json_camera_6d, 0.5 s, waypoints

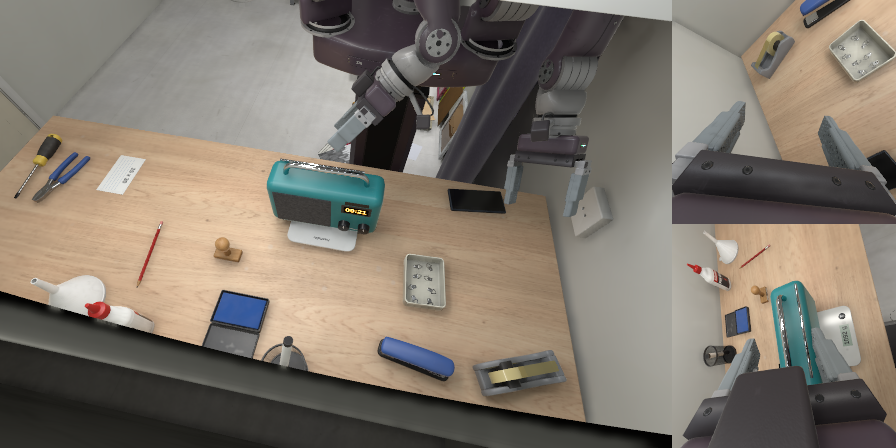R 8 -175 619, -67 51 53, 15 -61 78, 70. L 379 -39 597, -1 95 31, -56 -26 78, 94. Camera 711, 3 -51 -86
{"right": {"position": [0.008, -0.175, 0.619], "rotation": [-0.725, -0.602, -0.334, 0.151, -0.612, 0.776], "gripper": 0.070}, "left": {"position": [0.379, -0.039, 0.597], "rotation": [-0.826, 0.168, -0.538, -0.563, -0.260, 0.784], "gripper": 0.094}}

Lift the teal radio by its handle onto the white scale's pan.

{"right": {"position": [0.019, -0.214, 0.604], "rotation": [-0.723, -0.604, -0.335, 0.151, -0.612, 0.776], "gripper": 0.070}, "left": {"position": [0.379, -0.040, 0.596], "rotation": [-0.827, 0.168, -0.537, -0.563, -0.260, 0.785], "gripper": 0.094}}
